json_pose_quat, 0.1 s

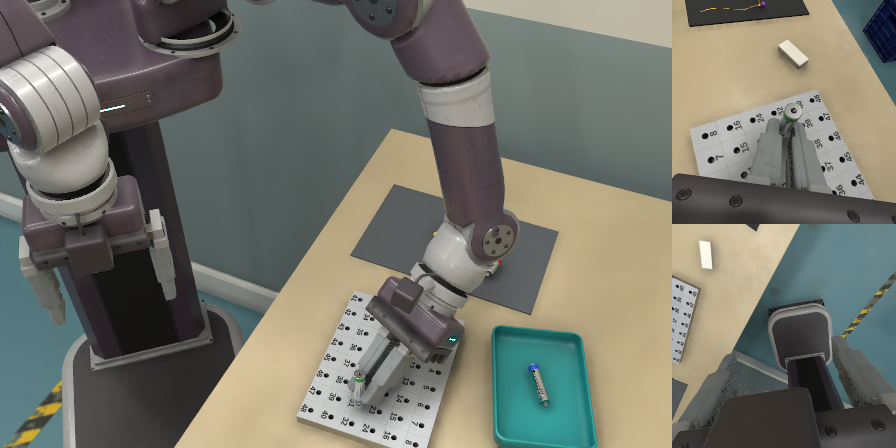R 411 54 208, 0 0 -100, 0 -100 0, 94. L 481 294 38, 27 -66 -70, -92 -38 1, 12. Camera 892 140 722, -69 20 -70, 29 96 -1
{"right": {"position": [0.411, 0.054, 0.208], "rotation": [0.001, 1.000, 0.000, -0.001], "gripper": 0.094}, "left": {"position": [0.481, 0.294, 0.038], "rotation": [0.216, 0.768, -0.511, 0.319], "gripper": 0.012}}

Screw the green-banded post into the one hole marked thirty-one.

{"right": {"position": [0.410, 0.053, 0.208], "rotation": [0.001, 1.000, 0.000, 0.000]}, "left": {"position": [0.482, 0.294, 0.039], "rotation": [0.215, 0.767, -0.511, 0.323], "gripper": 0.030}}
